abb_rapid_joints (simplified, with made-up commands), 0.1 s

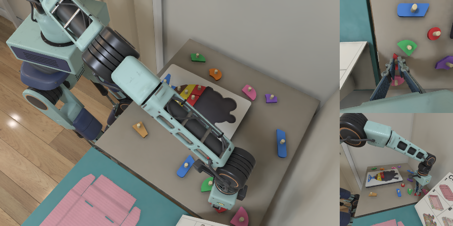R joints 38 78 29 45 -32 63 -12, 630 -312 778, 0 0 -100, 5 100 0, 11. Torso joints 369. Base. Camera 563 -558 1634, -16 49 -86, 95 31 0
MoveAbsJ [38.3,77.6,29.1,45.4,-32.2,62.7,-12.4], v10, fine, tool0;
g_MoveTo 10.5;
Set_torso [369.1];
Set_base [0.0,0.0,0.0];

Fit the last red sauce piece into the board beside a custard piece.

MoveAbsJ [38.2,77.8,29.1,45.2,-32.2,62.8,-12.5], v20, fine, tool0;
g_MoveTo 0.4;
Set_base [-0.1,0.1,0.0];
